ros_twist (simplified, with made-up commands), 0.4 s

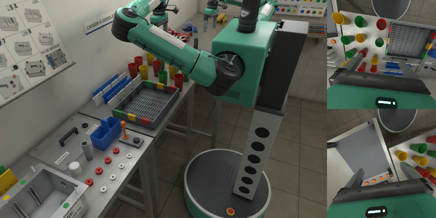R 349 -437 1122, 0 7 -100, 16 98 7, 110. L 499 -50 1173, 0 0 -100, 0 100 0, 110. Base. Camera -105 993 1618, 40 -68 -61, -88 -48 -4

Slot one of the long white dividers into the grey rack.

right_twist: {linear: {x: 0.066, y: 0.067, z: -0.044}, angular: {x: 0.25, y: 0.09, z: -0.67}}
right_gripper: {position: 0.110}
left_twist: {linear: {x: 0.000, y: 0.000, z: 0.000}, angular: {x: 0.00, y: 0.00, z: 0.00}}
left_gripper: {position: 0.110}
cmd_vel: {linear: {x: 0.000, y: 0.000}, angular: {z: 0.000}}
